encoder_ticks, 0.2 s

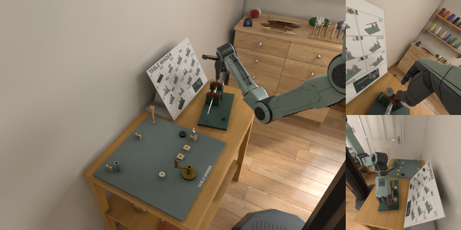R joints 43 32 84 -24 -82 42, 540 -522 134, 8 -6 -99, 5 -100 6, 9, tips 20 37 148, 20 78 150, 8 52 89, -13 49 79. Torso joints 673. Base. Camera 332 761 976, 26 -70 -66, -94 -34 -2
2537,2408,2999,1772,1113,2523,9,20,37,148,20,78,150,8,52,89,-13,49,79,673,0,0,2048

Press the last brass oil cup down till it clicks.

2536,2403,2983,1766,1128,2531,11,20,34,148,20,78,150,7,52,89,-13,49,79,672,0,0,2048
